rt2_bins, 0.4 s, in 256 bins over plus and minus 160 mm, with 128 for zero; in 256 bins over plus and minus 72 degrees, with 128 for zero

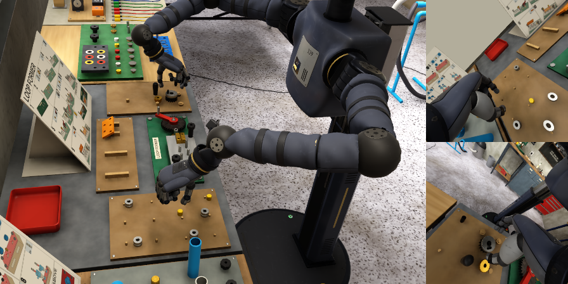R 470 -304 64, 0 0 -100, -100 7 0, 58, tips 15 10 124, 23 84 125, 7 83 125, -10 40 66, -21 39 60. L 555 333 112, 0 0 -100, -98 19 1, 19, tips 15 -23 124, 15 -71 126, 6 -44 74, -10 -41 66, -22 -39 60. Base. Camera 685 1108 890, -21 -77 -60, -97 21 8

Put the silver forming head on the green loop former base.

0 128 128 122 128 128 140 99 128 128 128 128 128 128 128 128 128 128 128 128 128 128 128 128 128 128 128 128 128 204 128 128 128 128 128 128 128 128 128 128 128 128 128 128 128 128 128 128
